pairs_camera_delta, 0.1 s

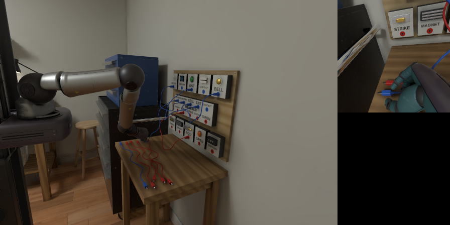R -190 161 1120, -27 51 81, 94 -4 34, 11, tips 15 29 124, 15 65 126, 6 44 74, -10 40 66, -22 39 60. Base. Camera 456, 4 -97 -23

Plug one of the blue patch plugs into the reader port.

position x=+2 y=+1 z=+6 rotation rx=-0.3 ry=-2.9 rz=-1.0 grip=+1 thumb thumb_x=+0 thumb_y=+0 thumb_z=+0 index index_x=+0 index_y=+0 index_z=+0 middle middle_x=+0 middle_y=+0 middle_z=+0 ring ring_x=+0 ring_y=+0 ring_z=+0 little little_x=+0 little_y=+0 little_z=+0
